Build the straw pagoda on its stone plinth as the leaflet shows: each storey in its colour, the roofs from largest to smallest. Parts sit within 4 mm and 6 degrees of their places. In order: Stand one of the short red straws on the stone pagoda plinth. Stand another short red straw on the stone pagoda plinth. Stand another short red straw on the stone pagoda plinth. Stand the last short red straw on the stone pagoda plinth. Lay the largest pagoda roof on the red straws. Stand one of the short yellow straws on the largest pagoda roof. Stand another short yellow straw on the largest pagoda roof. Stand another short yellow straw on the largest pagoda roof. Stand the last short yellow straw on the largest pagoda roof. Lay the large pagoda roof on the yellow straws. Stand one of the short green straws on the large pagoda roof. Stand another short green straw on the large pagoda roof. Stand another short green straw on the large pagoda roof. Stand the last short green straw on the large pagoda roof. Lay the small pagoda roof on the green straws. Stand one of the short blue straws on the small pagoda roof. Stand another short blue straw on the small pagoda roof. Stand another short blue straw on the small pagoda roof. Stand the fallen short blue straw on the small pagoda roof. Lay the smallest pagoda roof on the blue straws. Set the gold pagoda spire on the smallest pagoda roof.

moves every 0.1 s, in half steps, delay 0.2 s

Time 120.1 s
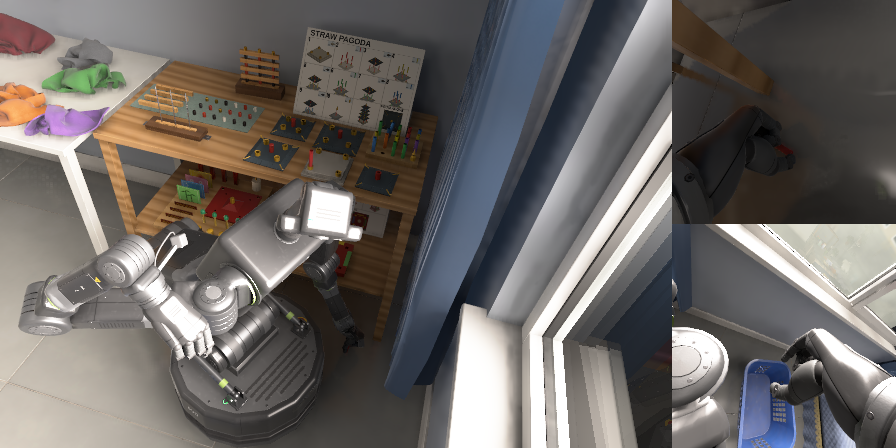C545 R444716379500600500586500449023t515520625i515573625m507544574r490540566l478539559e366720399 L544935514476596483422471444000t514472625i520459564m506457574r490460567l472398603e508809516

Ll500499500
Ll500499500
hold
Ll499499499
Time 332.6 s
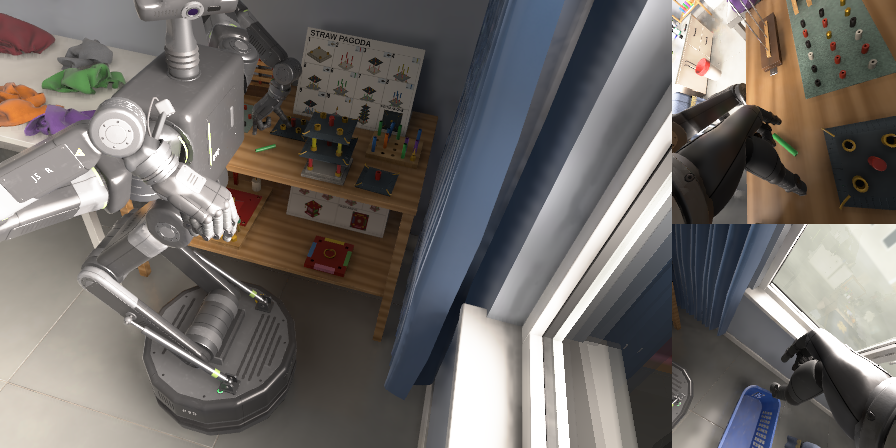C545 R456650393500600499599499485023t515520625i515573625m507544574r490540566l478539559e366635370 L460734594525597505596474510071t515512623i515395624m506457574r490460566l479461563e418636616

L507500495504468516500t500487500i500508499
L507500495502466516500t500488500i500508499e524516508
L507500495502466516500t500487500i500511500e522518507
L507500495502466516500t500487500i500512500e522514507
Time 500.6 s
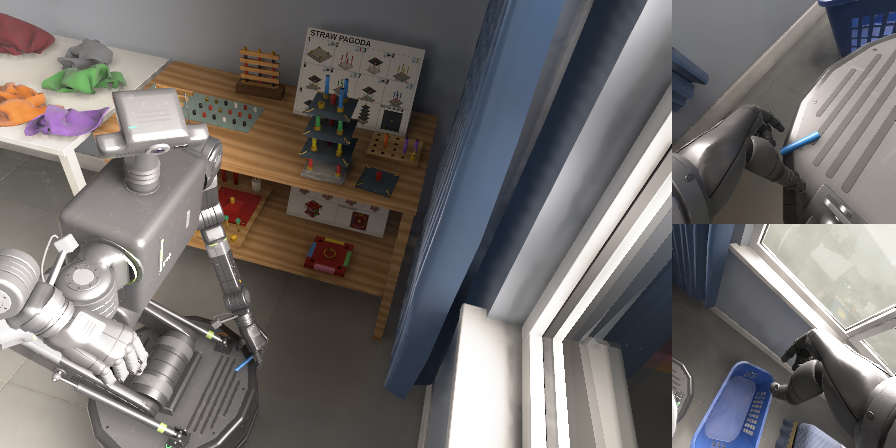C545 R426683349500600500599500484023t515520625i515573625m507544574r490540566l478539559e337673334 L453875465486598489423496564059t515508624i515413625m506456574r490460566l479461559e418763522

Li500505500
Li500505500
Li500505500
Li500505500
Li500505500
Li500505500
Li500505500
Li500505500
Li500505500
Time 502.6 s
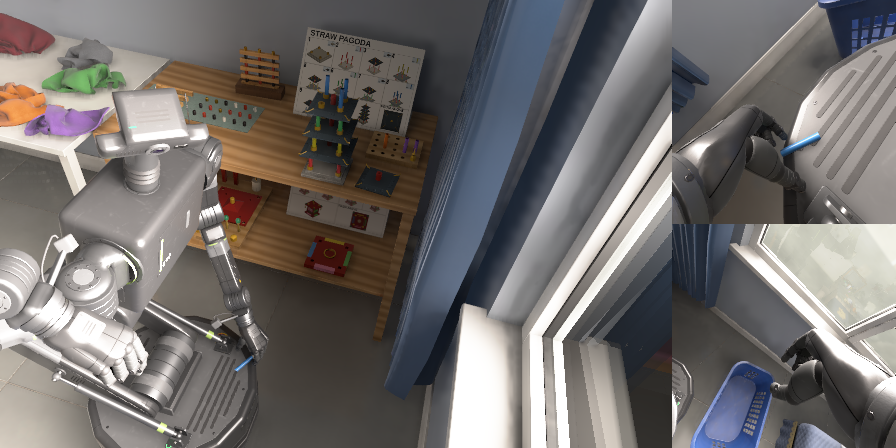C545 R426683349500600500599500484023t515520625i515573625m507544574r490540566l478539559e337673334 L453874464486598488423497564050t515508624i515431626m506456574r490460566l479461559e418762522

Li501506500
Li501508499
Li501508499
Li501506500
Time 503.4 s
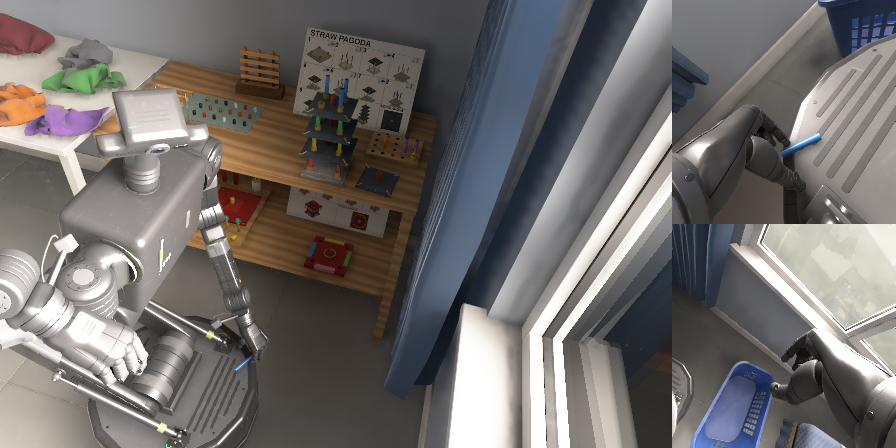C545 R426683349500600500599500484023t515520625i515573625m507544574r490540566l478539559e337673334 L453875465486598489423497564043t515508624i516444626m506456574r490460566l479461559e418762522

Lt500495500i500502500m500500501r499500500l500500501
Lm500500501l500500501
Lt500500499i500499501r500500501
Lt500498499
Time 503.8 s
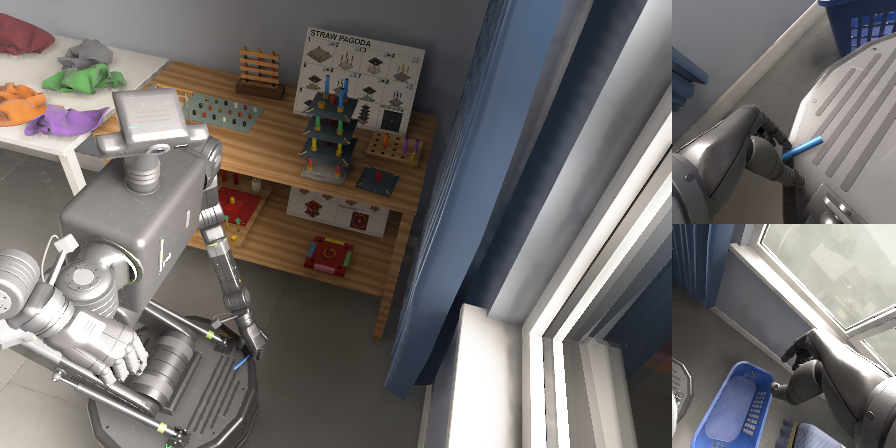C545 R426683349500600500599500484023t515520625i515573625m507544574r490540566l478539559e337673334 L453875465486598489423496564033t515502626i517450625m506456573r490460565l479461559e418763522

Lt500496500
Lt500496500
Lt500494500
Lt500494500
Lt500494500
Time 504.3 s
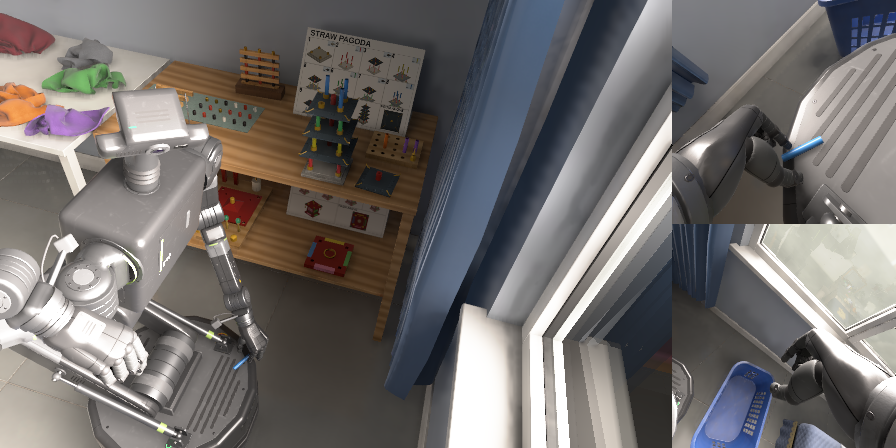C545 R426683349500600500599500484023t515520625i515573625m507544574r490540566l478539559e337673334 L453875465486598489423496564030t515498624i517450625m506456574r490460566l479461560e418763522

Lt500493500
Lt500491500
Lt500491500
Lt500491500
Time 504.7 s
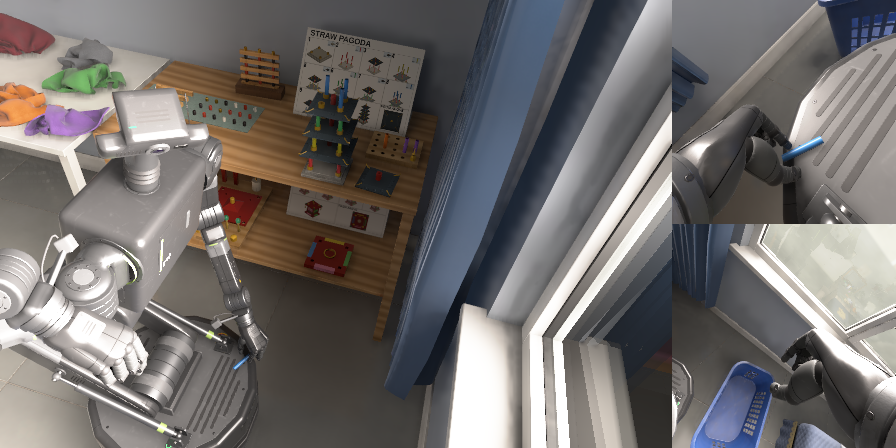C545 R426683349500600500599500484023t515520625i515573625m507544574r490540566l478539559e337673334 L453875465486598489423496564022t515490624i517450625m506456574r490460566l479461560e418763522

Lt500492500
Lt500492500
Lt500493500
Lt500493500
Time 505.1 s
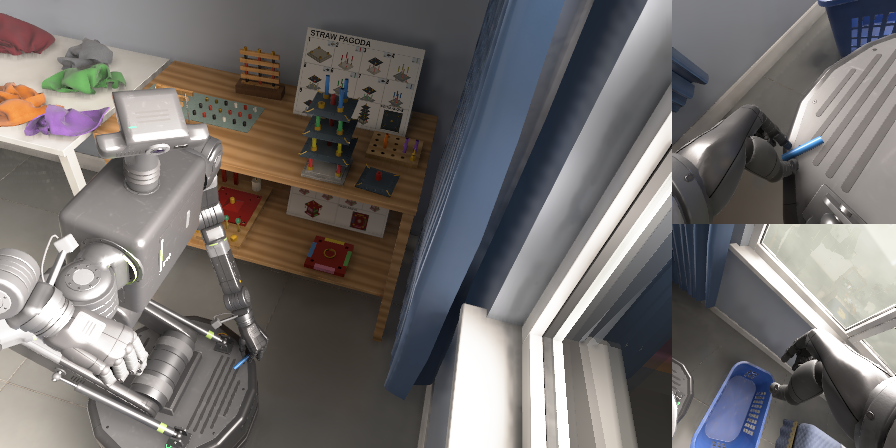C545 R426683349500600500599500484023t515520625i515573625m507544574r490540566l478539559e337673334 L453875465486598489423496564012t515479625i517450625m506456574r490460566l479461560e418763522

Lt500493500
Lt500495500
Lt500495499i501505498m500500499r500500499l500500499
Lt500492498i501509497m500500497r500500497l501500497
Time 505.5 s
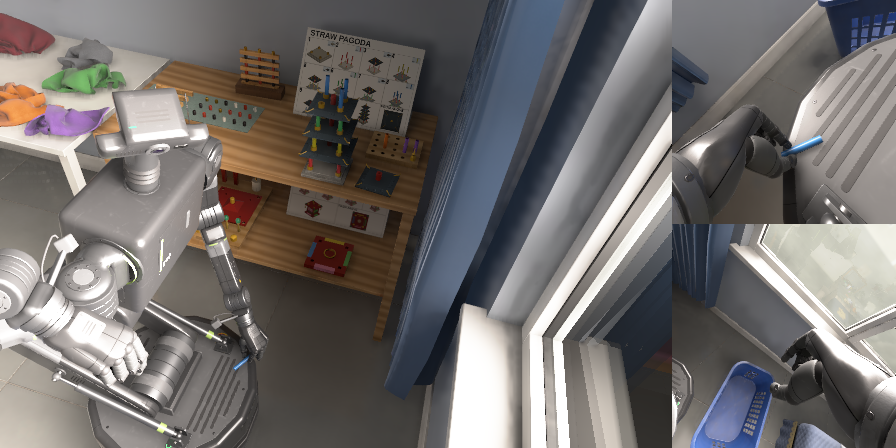C545 R426683349500600500599500484023t515520625i515573625m507544574r490540566l478539559e337673334 L453875465486598489423496564005t516473625i517449626m506456574r490460566l479461560e418763522

hold
Lt500491498i501509497m500500497r500500497l501499497
Li501508497m500500497r500500497l500500497
Lm500500497r500500497
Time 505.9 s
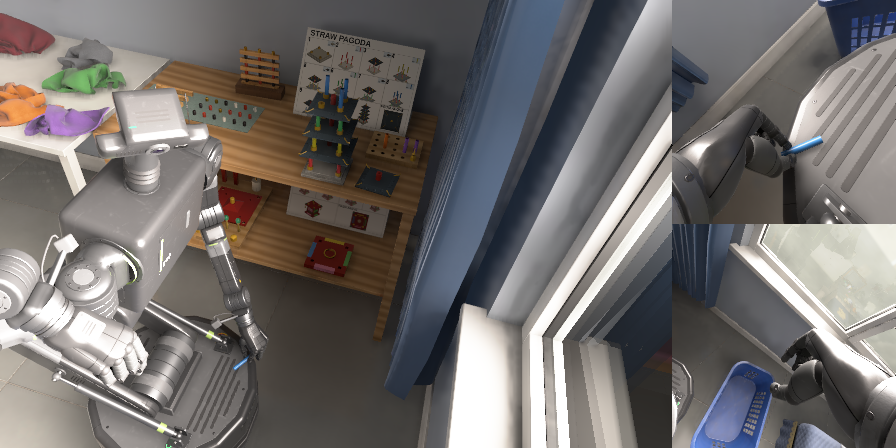C545 R426683349500600500599500484023t515520625i515573625m507544574r490540566l478539559e337673334 L453875465486598489423496564004t515472625i517450625m506456572r490460563l479461557e418762522

Lm500500497r500500497l500500498
hold
Li501506498m500500497r500499498l500499498
hold
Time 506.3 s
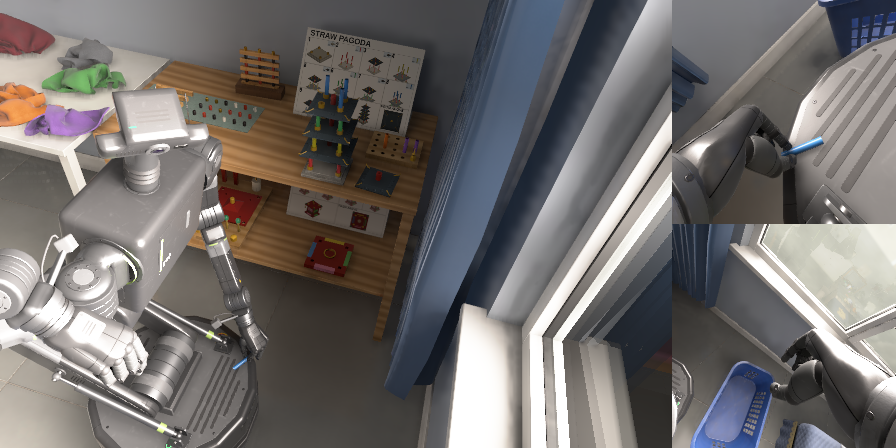C545 R426683349500600500599500484023t515520625i515573625m507544574r490540566l478539559e337673334 L453875465486598489423496564004t515473625i517452625m506456568r490460560l479460554e418762522

L500496500
L500490500m500499498r500499499l500499499
L500486500
L501484502
L500482500
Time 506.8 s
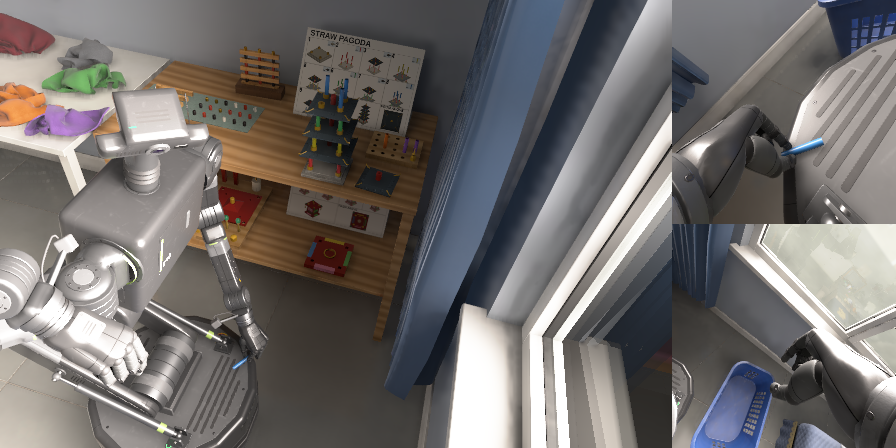C545 R426683349500600500599500484023t515520625i515573625m507544574r490540566l478539559e337673334 L453874465486598489423496564004t515473625i517451625m506456565r490459558l478459552e418762523

L502480499
L500480500
L500482500t502490498i501506498r499499499
hold
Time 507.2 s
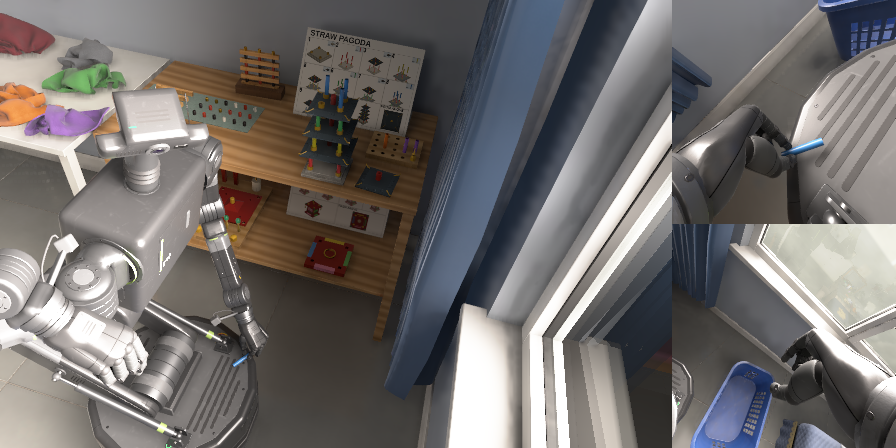C545 R426683349500600500599500484023t515520625i515573625m507544574r490540566l478539559e337673334 L453870465486598489423496564004t515473625i517451625m506455564r490458558l478459552e418761527

hold
hold
hold
R503498501 L502498499
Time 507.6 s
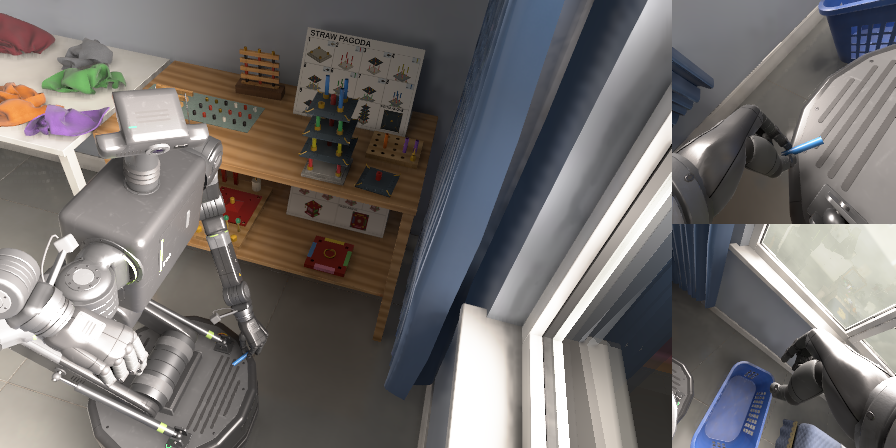C545 R426683349500600500599500484023t515520625i515573625m507544574r490540566l478539559e337673334 L453868465486598489423496564004t515472625i517451625m506455564r490458557l478459552e418760529

R501490502499500498500e497496499 L503490501e503492503
R499478503e495482498 L504480500e500480500
R499466503e492464497 L506468500e497468497
R501458502e493452494 L502460499500500500500e494460496
R503450501e496444491 L502450499e494454502
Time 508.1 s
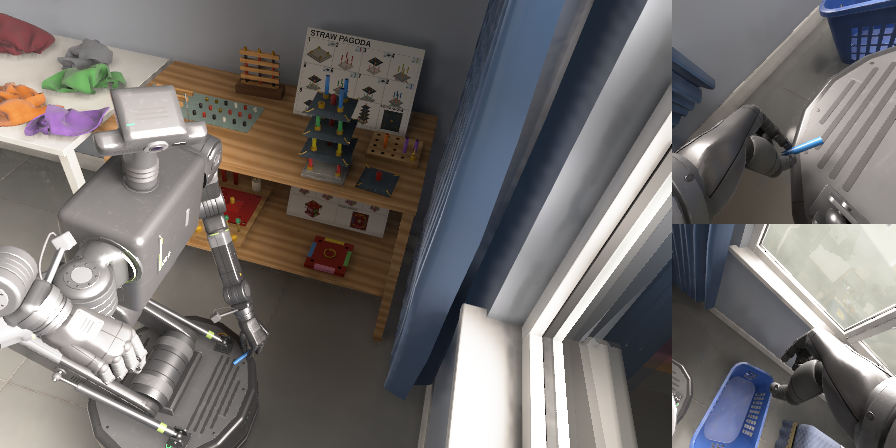C545 R425681349501600500599499484023t515520625i515573625m507544574r490540566l478539559e336672334 L454866465486598489423497564004t515472625i517451625m506455564r490458557l478459552e419758529

R503444501e498442490 L500446500500500500500e496452506
R503450501e496446491 L503450501e497454503
R503456501e495450493 L501456502e497456499
R503458501e493450494 L500458500e497456497
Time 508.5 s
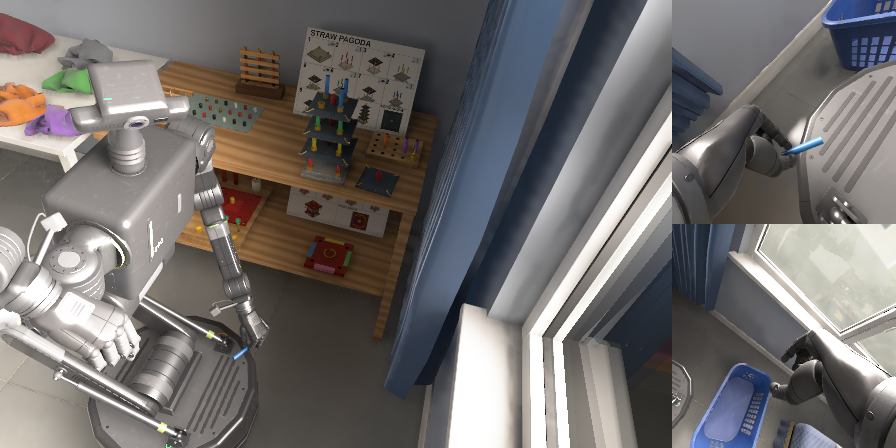C545 R425671349501600500599499484023t515520625i515573625m507544574r490540566l478539559e335660332 L454856464487598489423497564004t515472625i517451625m506455564r490458557l478459552e418749529

R504456500e494450496 L500458500e497456497
R504458500e496452495 L500458500e497458497
R505458502e496454495 L500458500e497458499
R503460503e496456495 L498460501e497458497
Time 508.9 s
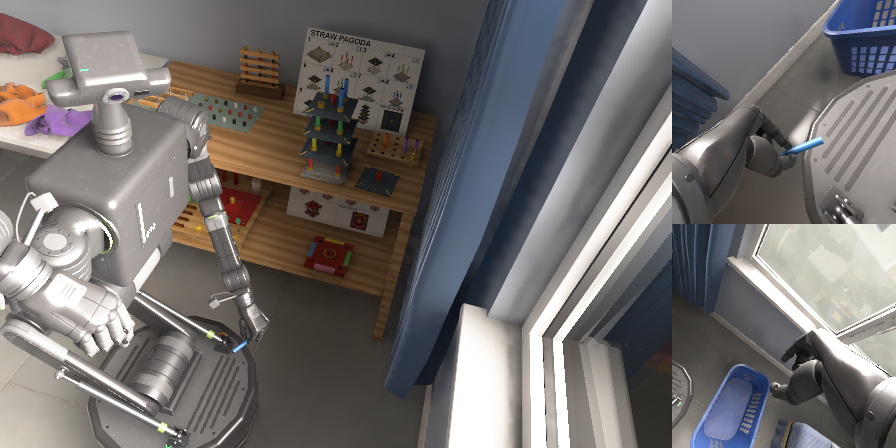C545 R425662349501600500599499484023t515520625i515573625m507544574r490540566l478539559e335649330 L454847464487598489423497564004t515472625i517451625m506455564r490458557l478459552e417740529

R504456500e496452495 L501458502e497456497
R504456500e497452497 L498458501e497456497
R504456500e497452497 L500458500e497458499
R505458502e497454497 L500460500e497458499
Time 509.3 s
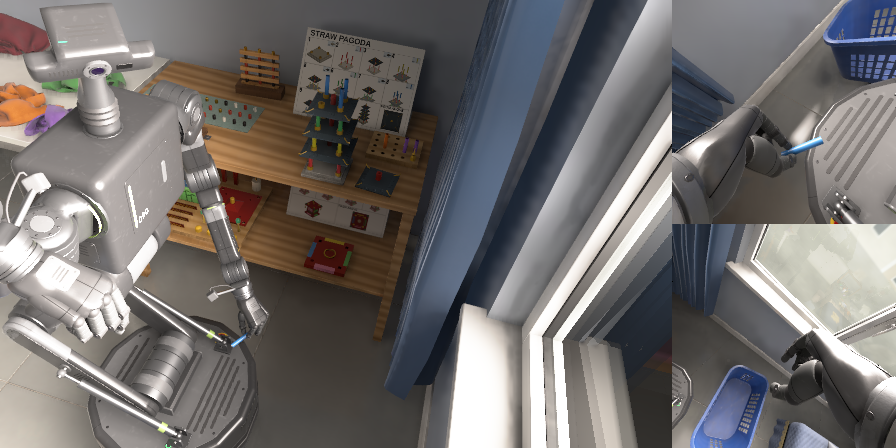C545 R425653349501600500599499484023t515520625i515573625m507544574r490540566l478539559e335639329 L454838464487598489423497564004t515472625i517451625m506455564r490458557l478459552e417731529

R503460503e497456497 L501462502e497458497
R503456503e497454497 L498456501e497456499
R504456500e497452499 L498456501501500502500e496456500
R504456500e497452499 L498458501e496456500
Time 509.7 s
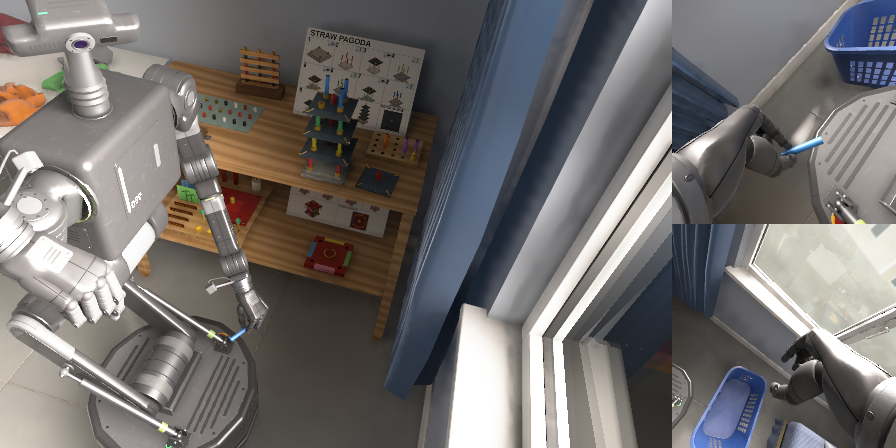C545 R425644349501600500599499484023t515520625i515573625m507544574r490540566l478539559e335629328 L454829464487598489423497564004t515472625i517451625m506455564r490458557l478459552e417722528

R504462500e496456500 L501462502e498460494
R505468502e494456502 L501468502e500460489
R505478502e493466503 L501478502e500470487
Re495484504 Le497486493
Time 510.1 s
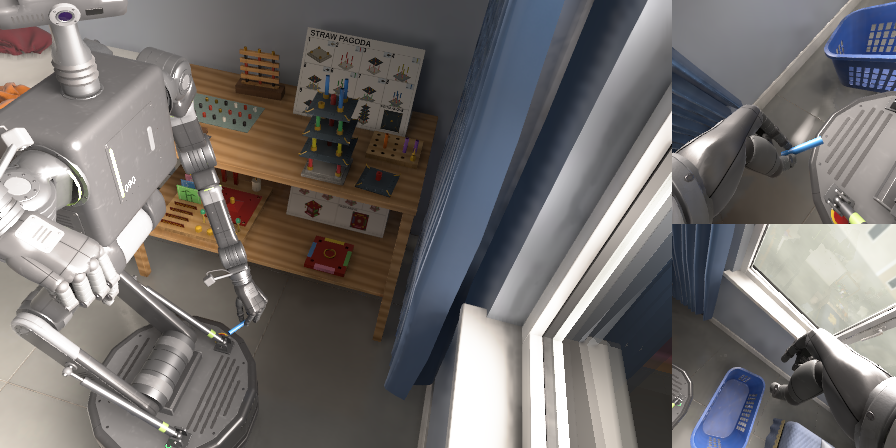C545 R425636349501600500599499484023t515520625i515573625m507544574r490540566l478539559e334619327 L453821465486598489423496564004t515472625i517451625m506455564r490458557l478459552e416713528

R503496501
hold
hold
hold
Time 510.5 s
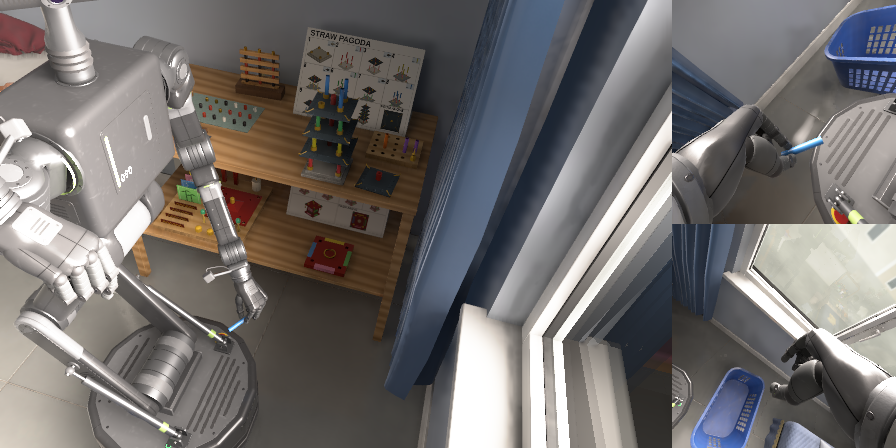C545 R426633349501600500599499484023t515520625i515573625m507544574r490540566l478539559e334614328 L453818465486598489423496564004t515472625i517451625m506455564r490458557l478459552e416709526

L511484507
L522468513
L534450521500502500500
L540438528
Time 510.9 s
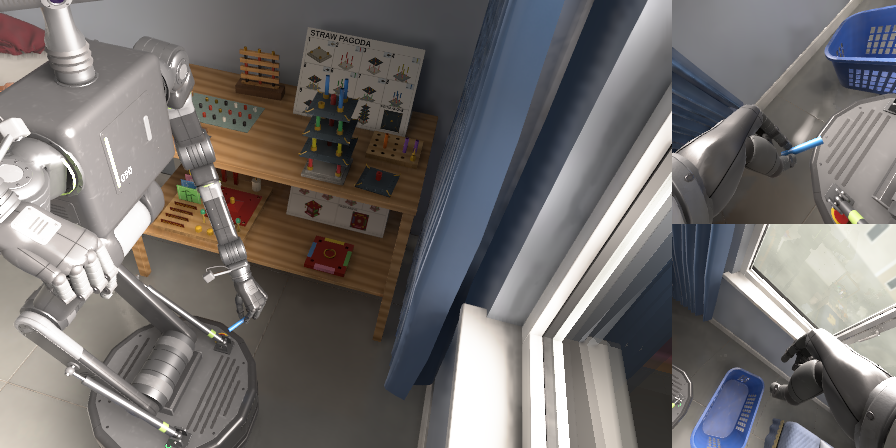C545 R426633349501600500599499484023t515520625i515573625m507544574r490540566l478539559e334615328 L453817465486598489423496564004t515472625i517451625m506455564r490458557l478459552e416709527

L546426532502502499500
L547420534
L548416535501502497500
L548414537503502497500
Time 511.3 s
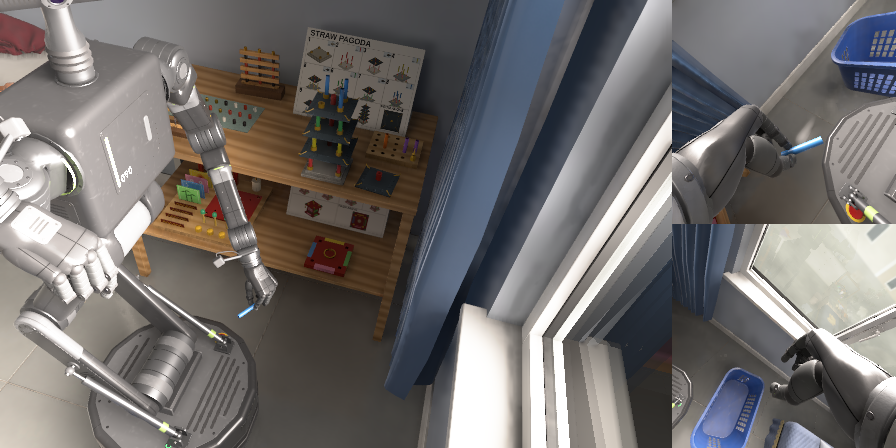C545 R426633349501600500599499484023t515520625i515573625m507544574r490540566l478539559e334615328 L461805470486599490424496565004t515472625i517451625m506455564r490458557l478459552e423702539

L545416539503502497500
L543414539503502497500
L541414540502502495500
L540414538502504495500
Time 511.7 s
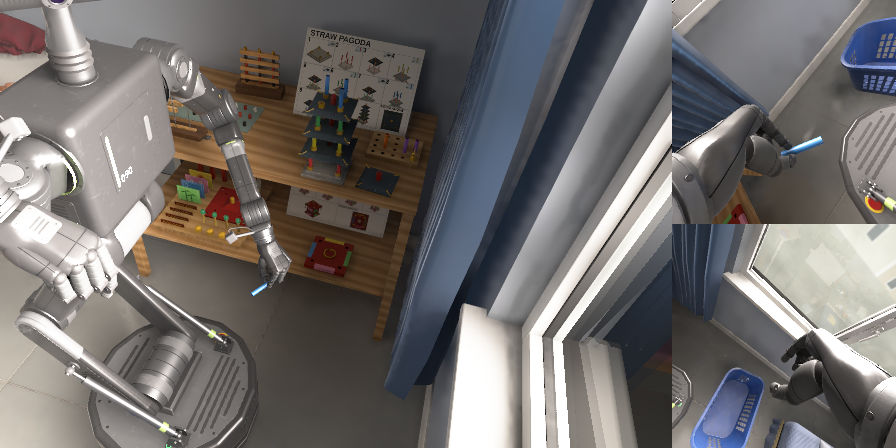C545 R426633349501600500599499484023t515520625i515573625m507544574r490540566l478539559e334615328 L471787478489599492425497566004t515472625i517451625m506455564r490458557l478459552e429690552

L540414538502504495500
L537412542504504494500
L535410542503504492500
L533412541503504492500
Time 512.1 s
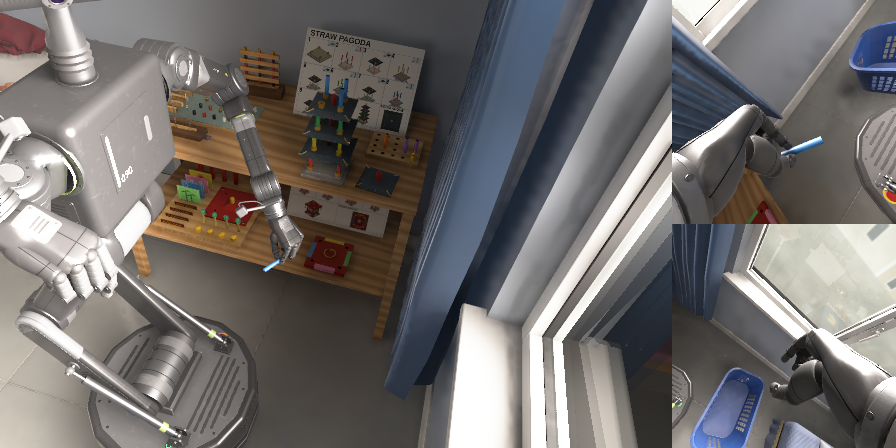C545 R426633349501600499599499484023t515520625i515573625m507544574r490540566l478539559e334615328 L479769486492600494426498567004t515472625i517451625m506455564r490458557l478459552e435676562

L533412541503504492500
L533412541505504490500
L531412542505504490500
L530410544505504490500
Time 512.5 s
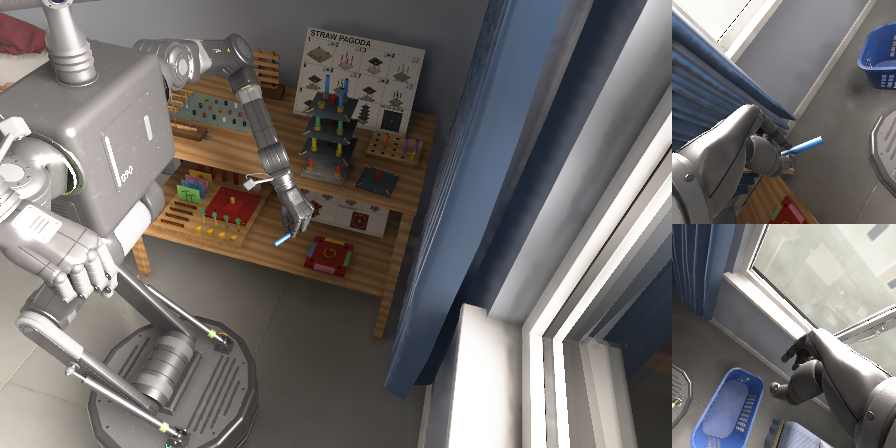C545 R426633349501600499599499484023t515520625i515573625m507544574r490540566l478539559e334615328 L486751496498600498428500569004t515472625i517451625m506455564r490458557l478459552e438659570

L526412546505504490500
L525410544506506487500
L523410545506506487500
L523412545507506485500
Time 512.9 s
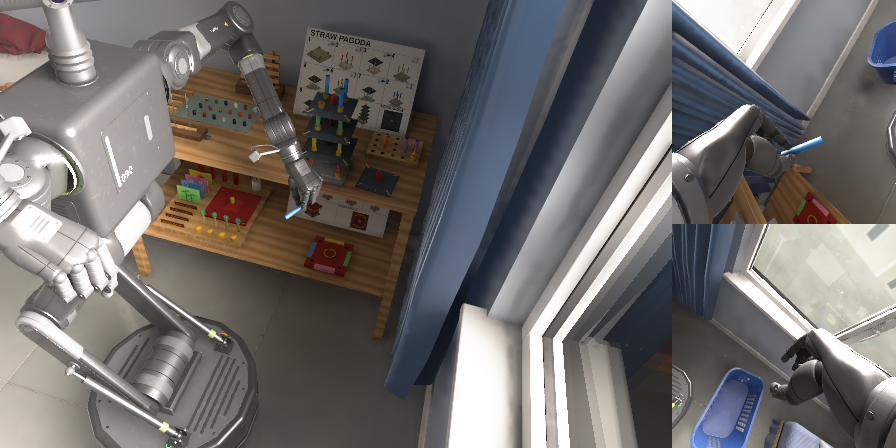C545 R426633349501600499599499484023t515520625i515573625m507544574r490540566l478539559e334615328 L492732505506600501430504571004t515472625i517451625m506455564r490458557l478459552e437640575

L522412547507506485500
L520414548508506482500
L518412549508508482500
L516414549509508479500
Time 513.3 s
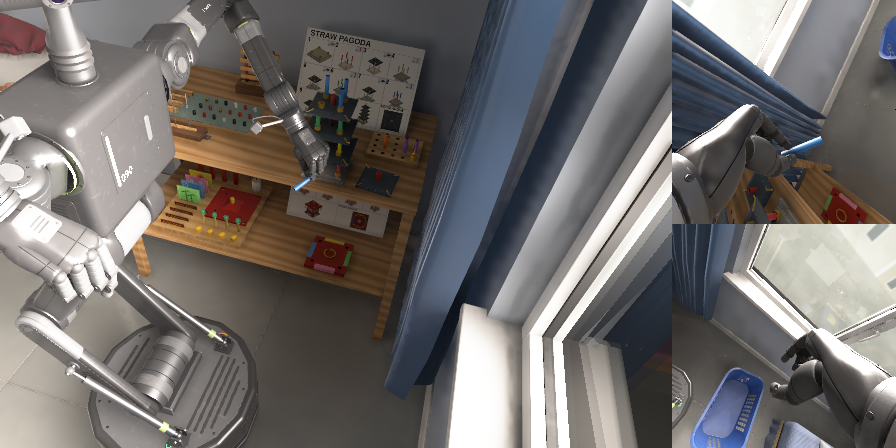C545 R426633349501600499599499484023t515520625i515573625m507544574r490540566l478539559e334615328 L497714515517598505434508575004t515472625i517451625m506455564r490458557l478459552e433618575

L515414552509510479500
L511416551510510477500
L510418554512510474500
L508420555512510470500
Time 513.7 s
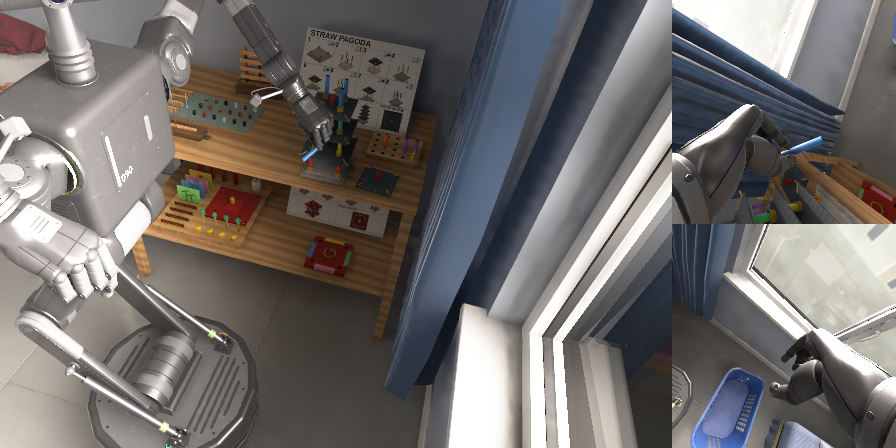C545 R426633349501600499599499484023t515520625i515573625m507544574r490540566l478539559e334615328 L500695526532594510440512579004t515472625i517451625m506455564r490458557l478459552e423601572

L505430554514512469500
L504438550514512469500
L502448546513512472500
L501458542513512472500
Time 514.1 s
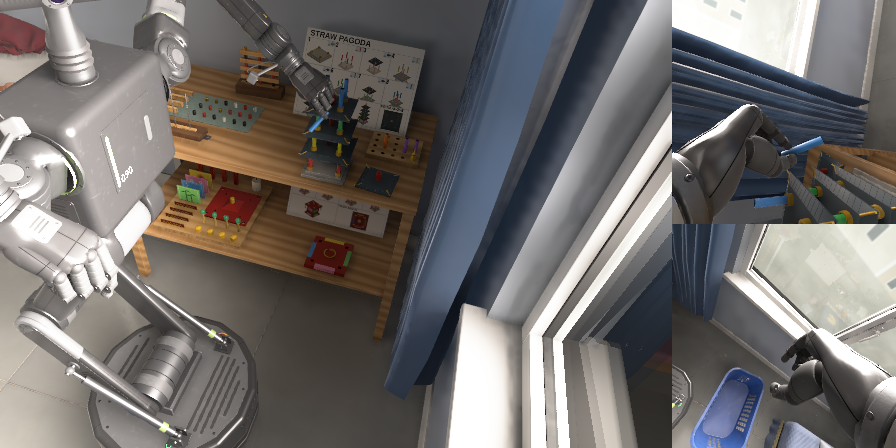C545 R426633349501600499599499484023t515520625i515573625m507544574r490540566l478539559e334615328 L502679537552584515450516585004t515472625i517451625m506455564r490458557l478459552e408594569

L498466541514512469500
L497472537514512469500
L494480534515512471500
L493488533513510472500
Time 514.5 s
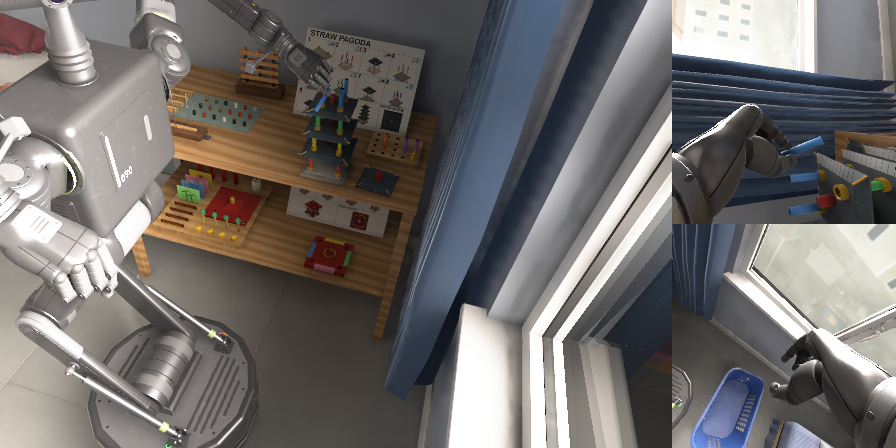C545 R426633349501600499599499484023t515520625i515573625m507544574r490540566l478539559e334614327 L502669547570569517461517590004t515472625i517451625m506455564r490458557l478459552e395599570

L494494528513510472500
L493500526514512469500
L492506524515512471500
L492512524513512472500
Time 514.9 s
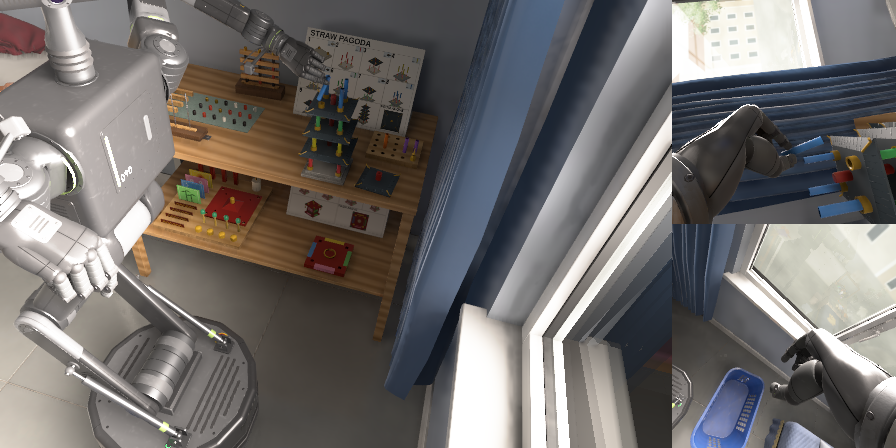C545 R426633349501600499599499484023t515520625i515573625m507544574r490540566l478539559e334614327 L501665554585551516472516595004t515472625i517451625m506455564r490458557l478459552e386610571

L492516518512510474500
L492518514510510477500
L493514511508508482500
L497510508506506487500
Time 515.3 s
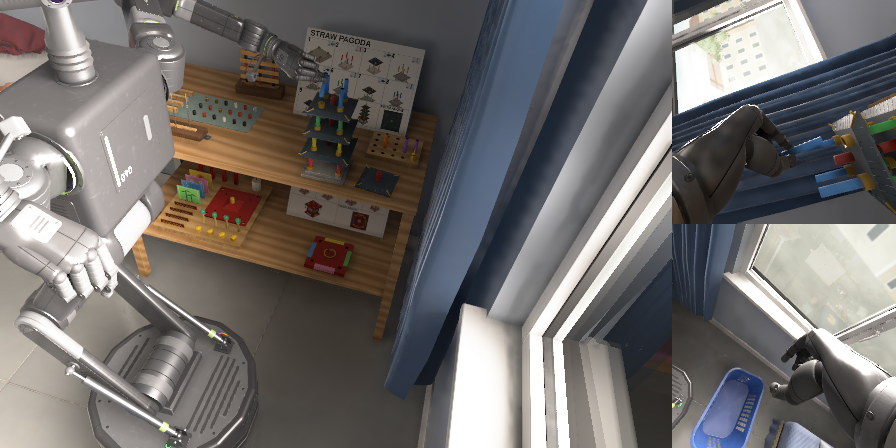C545 R426633349501600499599499484023t515520625i515573625m507544574r490540566l478539559e334614327 L499666558594531513483511598004t515472625i517451625m506455564r490458557l478459552e380623571

L499506503503502492500
hold
hold
L502498499501500502500
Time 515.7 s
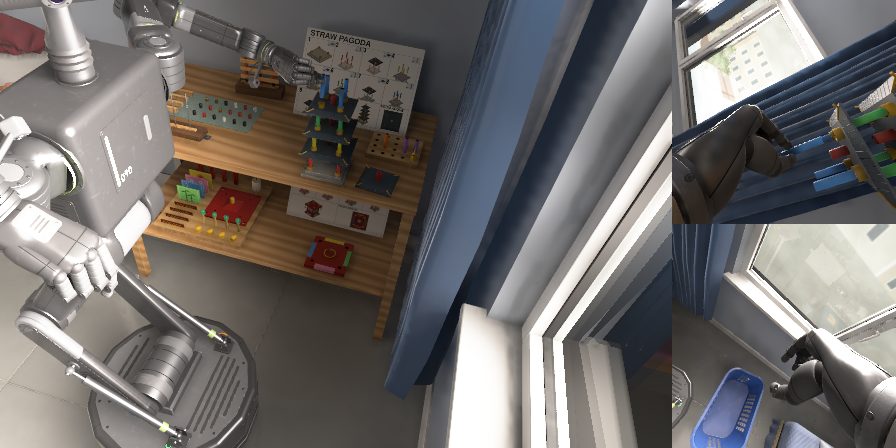C545 R426633349501600499599499484023t515520625i515573625m507544574r490540566l478539559e334614327 L498669560598520510489508599004t515472625i517451625m506455564r490458557l478459552e379630571

hold
hold
hold
hold
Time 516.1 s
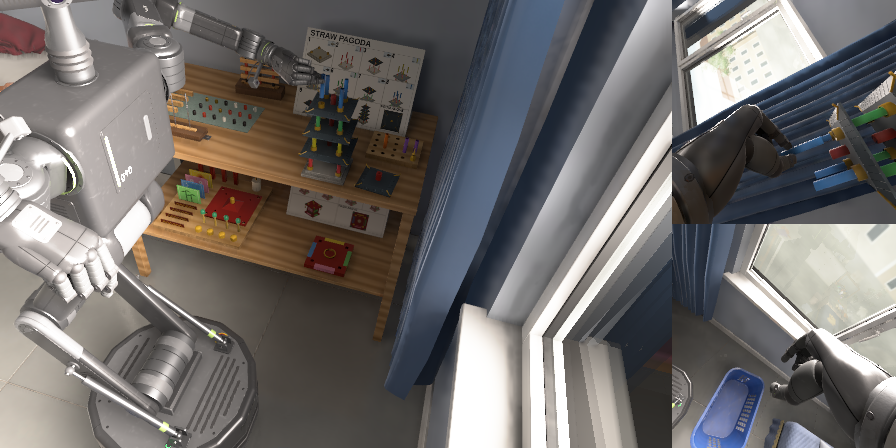C545 R426633349501600499599499484023t515520625i515573625m507544574r490540566l478539559e334614327 L498669560598520510488508599004t515472625i517451625m506455564r490458557l478459552e379630571

L503498497
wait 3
L504508499
L502518499
L502518499
L502514499
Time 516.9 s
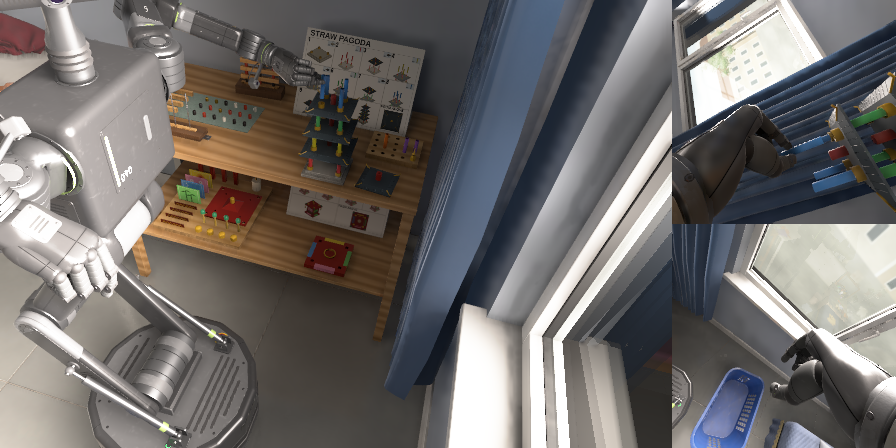C545 R426633349501600499599499484023t515520625i515573625m507544574r490540566l478539559e334614327 L498670560598520510488508599004t515472625i517451625m506455564r490458557l478459552e379630571

L501510497
L501506497
hold
hold
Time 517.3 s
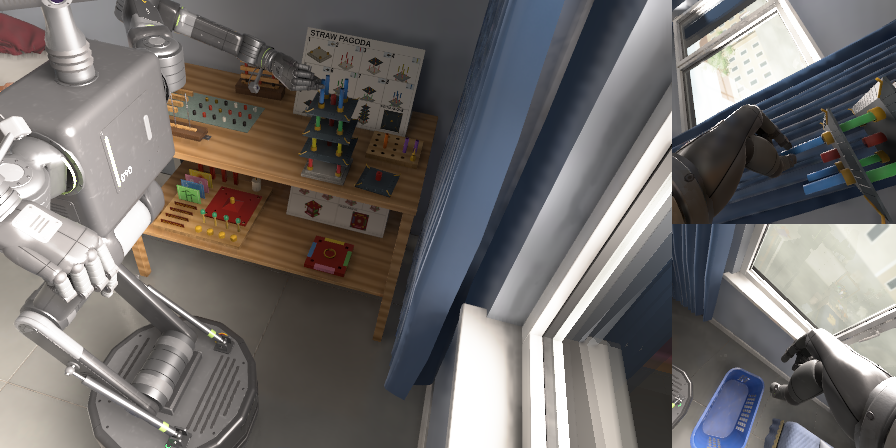C545 R426633349501600499599499484023t515520625i515573625m507544574r490540566l478539559e334614327 L498673560598520510488508599004t515472625i517451625m506455564r490458557l478459552e380632572

hold
L503500501
hold
L502502499
L502502499
L502504499
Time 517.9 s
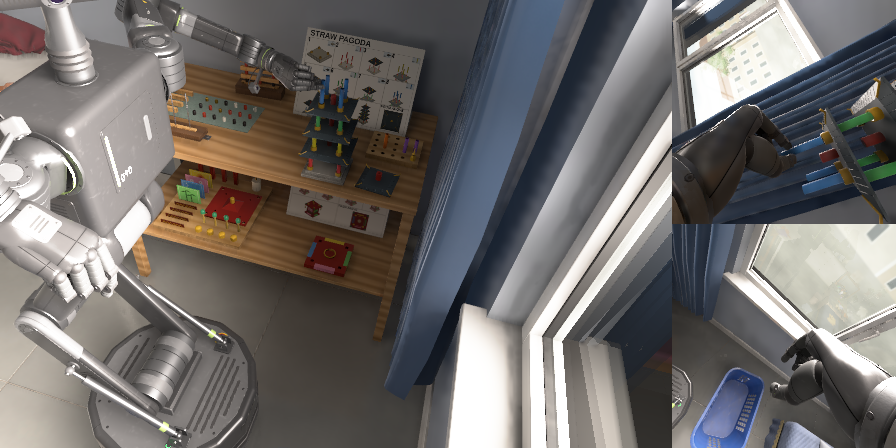C545 R426633349501600499599499484023t515520625i515573625m507544574r490540566l478539559e334614327 L498673560598520510488508599004t515472625i517451625m506455564r490458557l478459552e380632572

L502506499
L502506499
L502504499
hold
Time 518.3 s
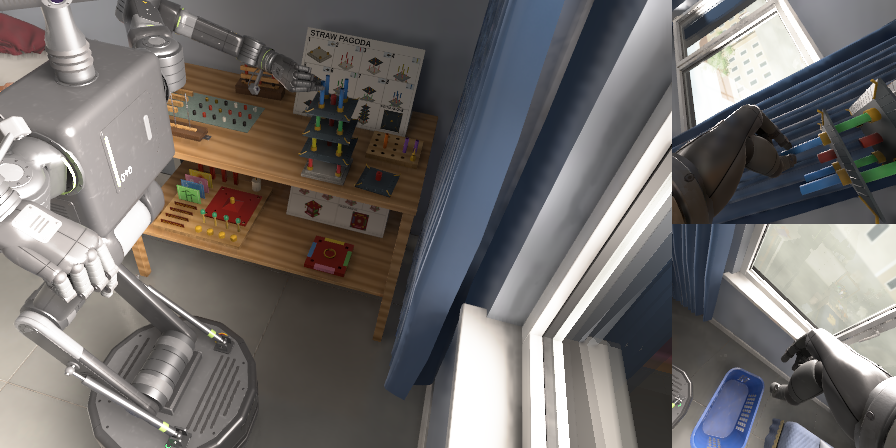C545 R426633349501600499599499484023t515520625i515573625m507544574r490540566l478539559e334614327 L498674560598520510488508599004t515472625i517451625m506455564r490458557l478459552e380633572

hold
L501500497
hold
L502500499
L502502499
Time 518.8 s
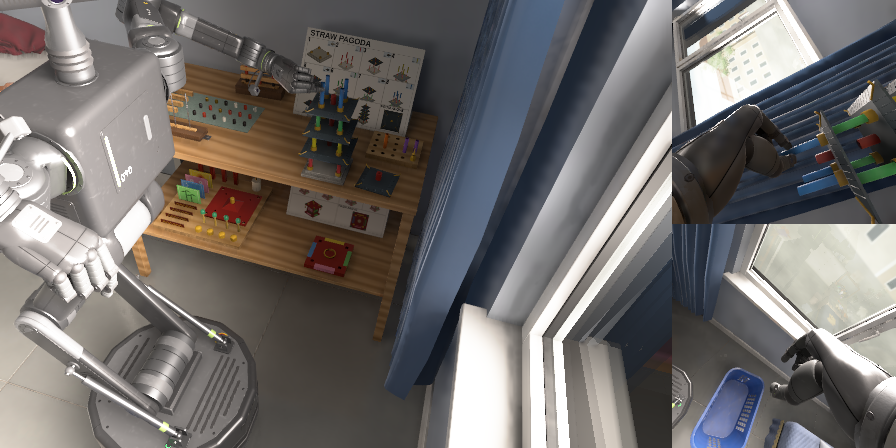C545 R426633349501600499599499484023t515520625i515573625m507544574r490540566l478539559e334614327 L498675560598520510488508599004t515472625i517451625m506455564r490458557l478459552e380633572

L504504499
L504506499
L502504499
L501502497
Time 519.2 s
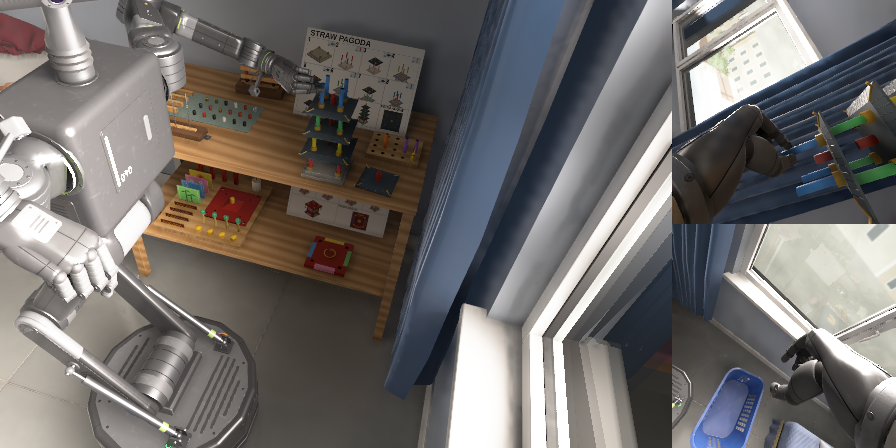C545 R426633349501600499599499484023t515520625i515573625m507544574r490540566l478539559e334614327 L498676560598520510488508599004t515472625i517451625m506455564r490458557l478459552e380634572

hold
hold
L502498499
Lt500505500i500499500l501500500
Lt500507501i500499500
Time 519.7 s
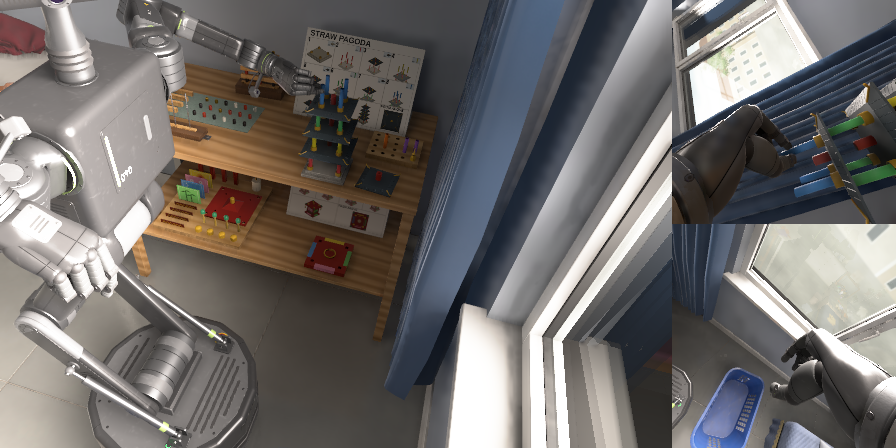C545 R426633349501600499599499484023t515520625i515573625m507544574r490540566l478539559e334614327 L498676560598520510488508599004t515472625i517451625m506455564r490458557l478459552e380634572

Lt500507500i500500501
Lt500507500
Lt499507500
Lt499507500
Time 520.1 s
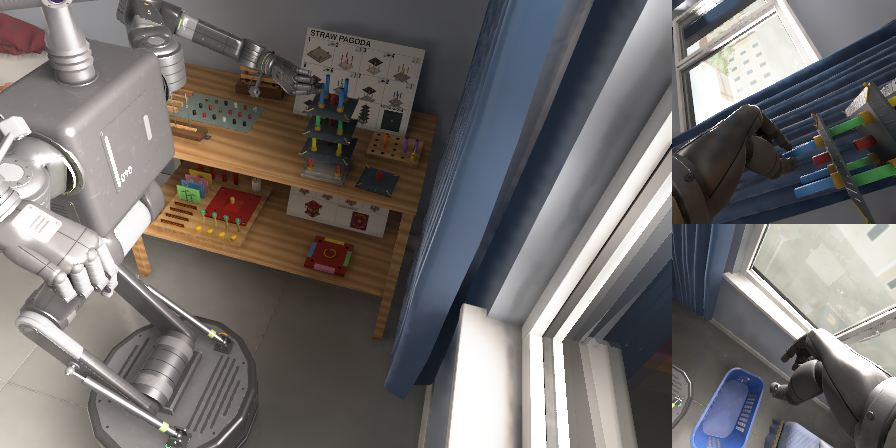C545 R426633349501600499599499484023t515520625i515573625m507544574r490540566l478539559e334614327 L498676560598520510488508599010t515479626i517453624m506455564r490458557l479459552e380634572

Lt498507500
hold
hold
hold
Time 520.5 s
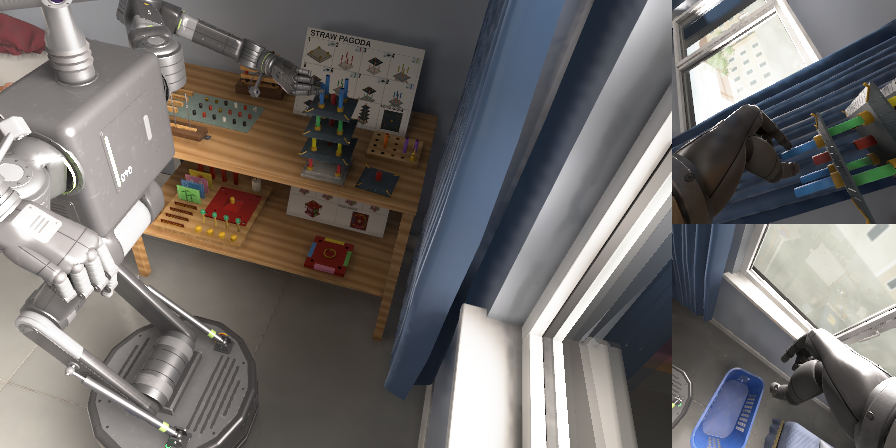C545 R426633349501600499599499484023t515520625i515573625m507544574r490540566l478539559e334614327 L498676560598520510488508599019t514487625i517451625m506455564r490458557l479459552e380634572

hold
hold
hold
hold
hold
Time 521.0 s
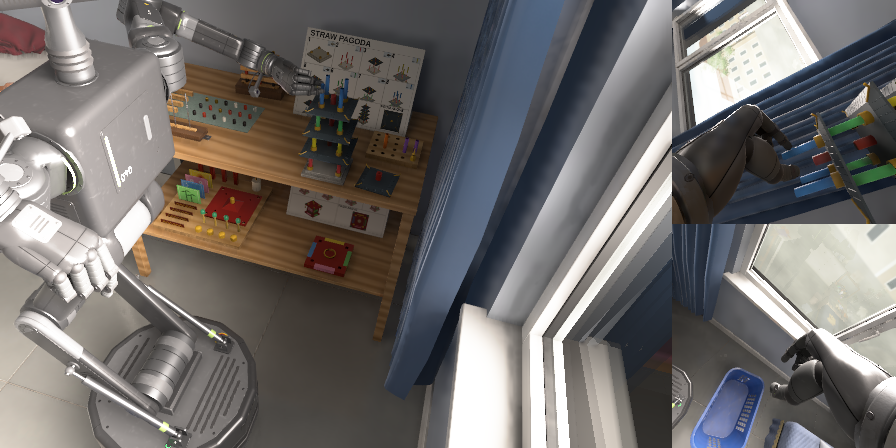C545 R426633349501600499599499484023t515520625i515573625m507544574r490540566l478539559e334614327 L498676560598520510488508599022t513489625i517451625m506455564r490458557l479459552e380634572

hold
hold
hold
hold
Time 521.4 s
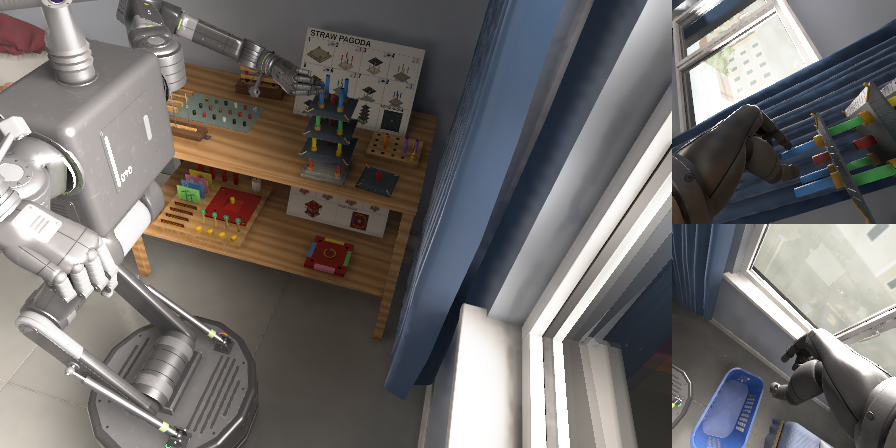C545 R426633349501600499599499484023t515520625i515573625m507544574r490540566l478539559e334614327 L498676560598520510488508599022t513489625i517451625m506455564r490458557l479459552e380634572

hold
hold
hold
hold
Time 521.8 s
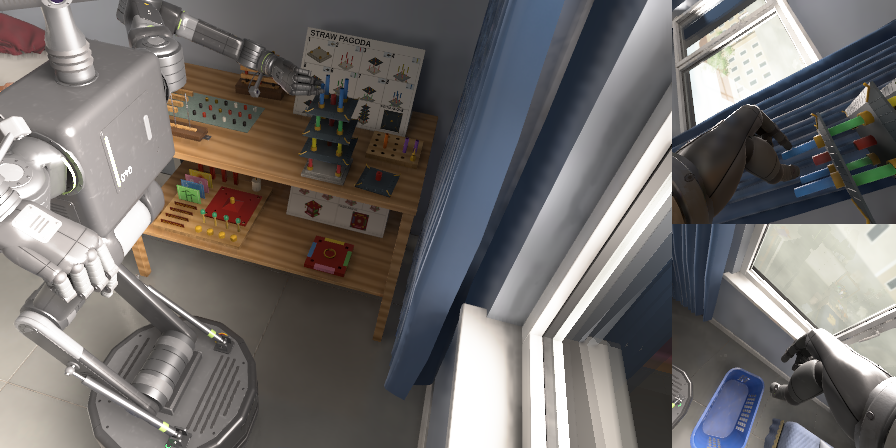C545 R426633349501600499599499484023t515520625i515573625m507544574r490540566l478539559e334614327 L498676560598520510488508599022t513489625i517451625m506455564r490458557l479459552e380634572

hold
hold
hold
hold
